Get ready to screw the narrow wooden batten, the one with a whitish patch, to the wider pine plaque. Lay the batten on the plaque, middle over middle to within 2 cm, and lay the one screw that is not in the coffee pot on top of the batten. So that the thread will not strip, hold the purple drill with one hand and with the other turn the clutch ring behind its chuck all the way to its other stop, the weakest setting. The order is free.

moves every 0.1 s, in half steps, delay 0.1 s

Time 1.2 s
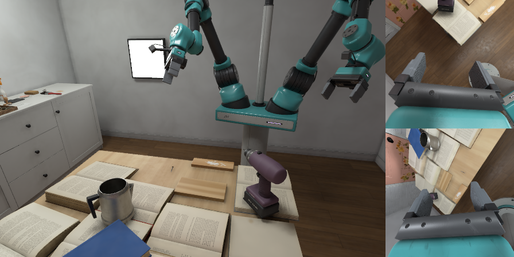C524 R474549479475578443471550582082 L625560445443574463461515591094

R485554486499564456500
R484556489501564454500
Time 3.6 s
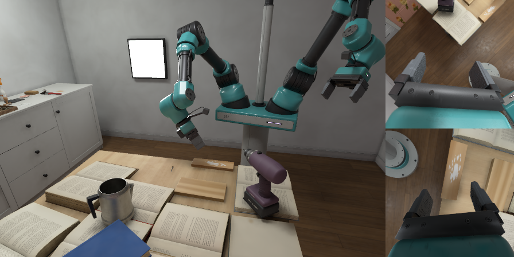C524 R506614461557581487506480402082 L625560445443574463461515591094

R549530476526538471500
R541534482517526480500
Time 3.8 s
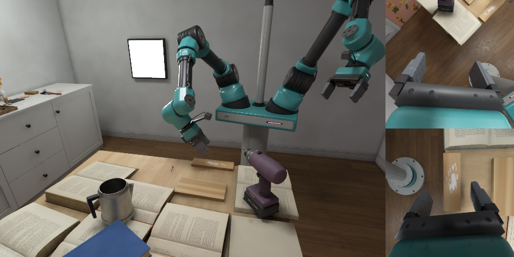C524 R512617458564575485487492401082 L625560445443574463461515591094

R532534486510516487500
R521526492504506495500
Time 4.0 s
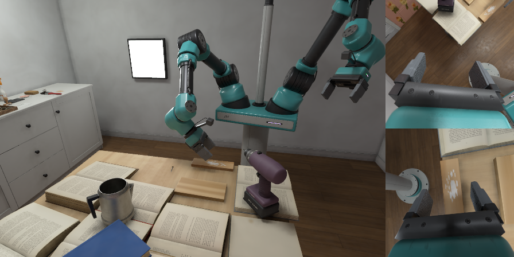C524 R517621456568572484478499402082 L625560445443574463461515591094

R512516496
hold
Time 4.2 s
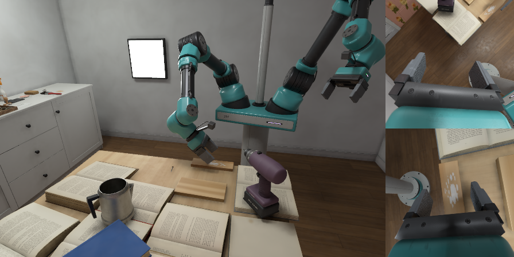C524 R518623456569571484477500403082 L625560445443574463461515591094

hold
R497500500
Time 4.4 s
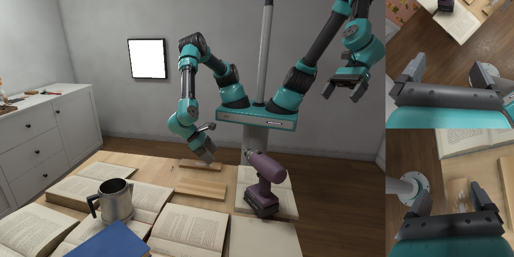C524 R519624456569571484477500403082 L625560445443574463461515591094

R487500500
R473500498
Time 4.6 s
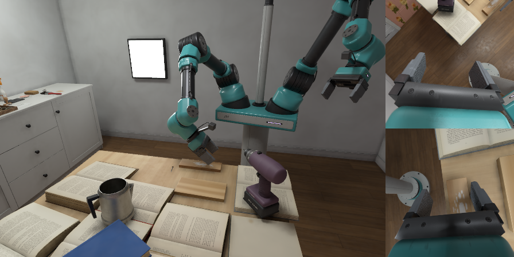C524 R518624455568571484477500403082 L625560445443574463461515591094

R456500498
R445500496
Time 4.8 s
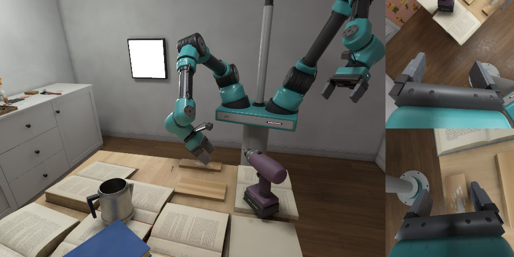C524 R515624455569571484477500403082 L625560445443574463461515591094

R450500497
R464500499
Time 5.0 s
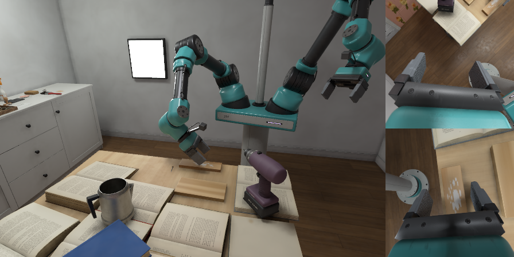C524 R508624455569571484477500403082 L625560445443574463461515591094

R482500499
hold
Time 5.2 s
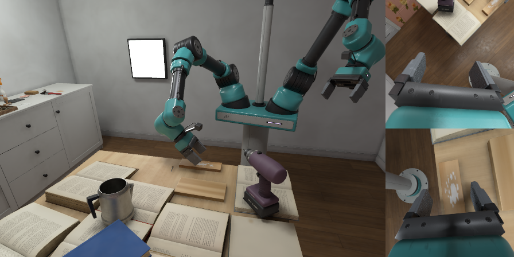C524 R505624455569571484477500403082 L625560445443574463461515591094

hold
hold
R503506500
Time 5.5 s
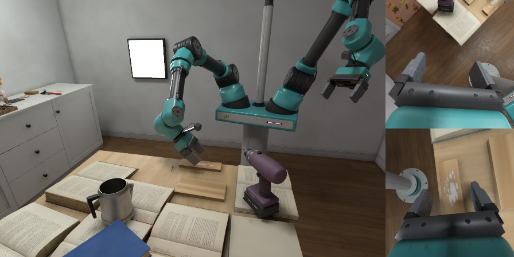C524 R505624455569571484477500403082 L625560445443574463461515591094

R506512498
R508518497
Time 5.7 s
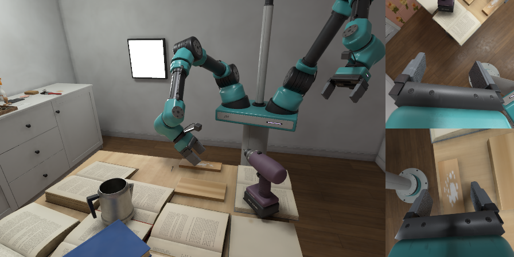C524 R505625455569571484477500403082 L625560445443574463461515591094

R510522497
R510524497500498500500
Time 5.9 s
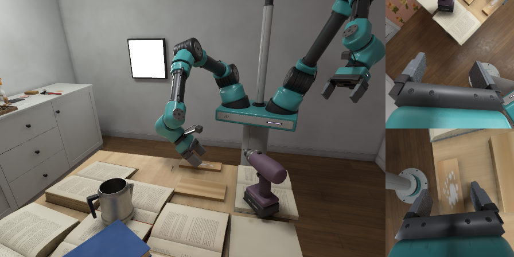C524 R506627454569571484477500403082 L625560445443574463461515591094

R510522497
R506516498
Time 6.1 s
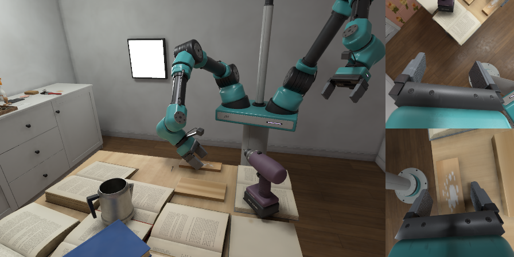C524 R507629454569571484478500402082 L625560445443574463461515591094

R504510499
hold
